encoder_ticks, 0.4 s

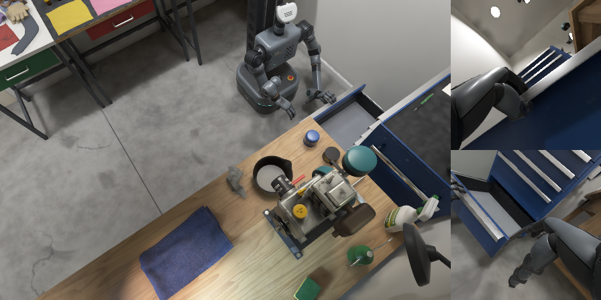R joints 19 -9 11 143 11 -116 -19, 466 -233 485, 18 9 -98, 92 35 20, 96, tips 17 -13 122, 29 106 124, 6 107 125, -18 107 121. L joints 2 33 -39 83 -124 -68 148, 545 152 339, 100 1 0, 0 2 -100, 12, tips 18 -34 121, 25 -62 123, 6 -62 123, -14 -62 120. Torso joints 84. Base. Camera 1082 -1038 2045, -36 19 -91, 56 83 -5
2266,1948,2178,3679,2177,733,1837,96,17,-13,122,29,106,124,6,107,125,-18,107,121,2076,2423,1602,2992,633,1277,3734,12,18,-34,121,25,-62,123,6,-62,123,-14,-62,120,84,0,0,2048

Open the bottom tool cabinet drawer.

2266,1948,2178,3679,2177,733,1838,96,17,-13,122,29,106,124,6,107,125,-18,107,121,2071,2425,1603,3002,640,1287,3727,18,18,-31,122,25,-66,123,6,-66,123,-14,-65,121,84,0,0,2048
